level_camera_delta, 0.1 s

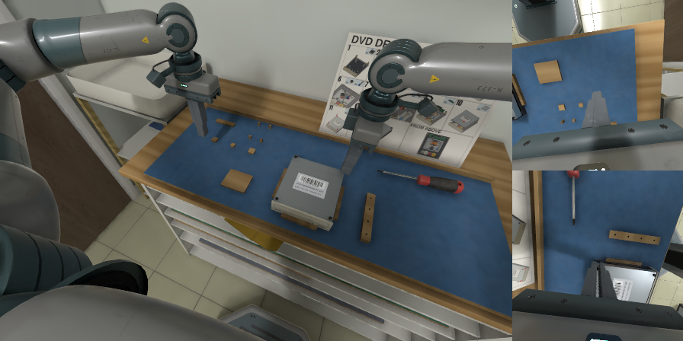R 233 438 375, -1 100 -1, -41 -1 -91, 6. L -151 416 493, 1 100 1, -92 1 40, 0. Camera 511, 0 77 64, 100 0 0

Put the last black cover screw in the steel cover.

R500504500500500500494 L500500500500500500501
